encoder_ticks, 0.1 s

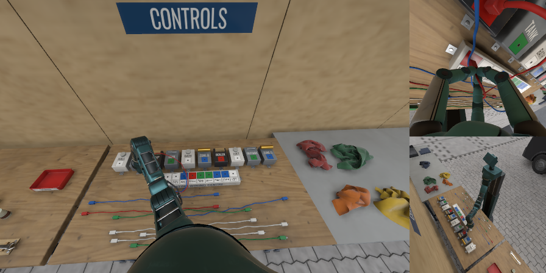R joints -24 38 74 19 -104 118, 530 186 90, 1 -34 -94, 3 -94 34, 0, tips 0 -13 150, 4 2 152, -5 3 153. Torso joints 725. Base. Camera 108 -13 771, 69 -11 -71, -16 -99 0
1777,2481,2895,2266,864,3391,0,0,-13,150,4,2,152,-5,3,153,725,0,0,2048

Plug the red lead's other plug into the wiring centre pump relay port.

1779,2478,2874,2263,882,3383,15,0,2,142,-20,-12,132,20,-12,132,724,0,0,2048
